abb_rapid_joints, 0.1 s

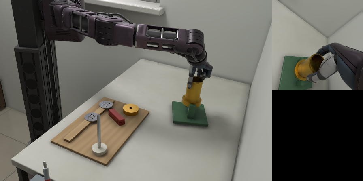R joints 95 54 -98 48 127 -69 -62, 585 -375 147, 0 0 -100, 66 75 0, 62, tips 12 2 105, 20 77 105, 5 77 106, -8 34 56, -18 33 50. Torso joints 588. Base. Camera 335 -1200 569, 4 87 -49, 100 -1 6
MoveAbsJ [94.7,54.3,-98.4,48.0,127.1,-68.8,-62.0], vmax, fine, tool0;
g_MoveTo 62.0;
Set_thumb [12.4,1.9,104.5];
Set_index [19.6,76.5,105.5];
Set_middle [5.3,76.6,105.6];
Set_ring [-8.1,33.9,55.5];
Set_little [-17.6,33.2,49.6];
Set_torso [588.3];
Set_base [0.0,0.0,0.0];

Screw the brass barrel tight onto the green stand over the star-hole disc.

MoveAbsJ [94.8,54.2,-98.5,47.9,126.9,-68.8,-62.1], vmax, fine, tool0;
g_MoveTo 61.9;
Set_thumb [12.2,2.1,104.6];
Set_index [19.5,76.4,105.5];
Set_middle [5.5,76.8,105.7];
Set_ring [-8.2,34.0,54.6];
Set_little [-17.9,33.2,49.1];
